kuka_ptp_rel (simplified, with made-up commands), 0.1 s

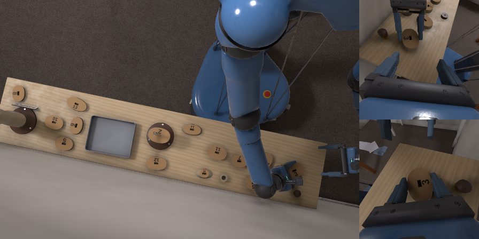R joints -14 22 43 54 -71 72, 477 59 30, -13 75 -64, 98 18 0, 59. L joints 17 10 69 46 -99 67, 449 165 72, -6 -77 -64, -100 8 0, 94. Torso joints 743. Base. Camera 314 -397 1389, -9 1 -100, 14 99 0

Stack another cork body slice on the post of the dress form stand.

R: PTP_REL {A1 0.45, A2 -2.89, A3 6.38, A4 -0.65, A5 -1.13, A6 1.65}
R: GRIP(40.5)
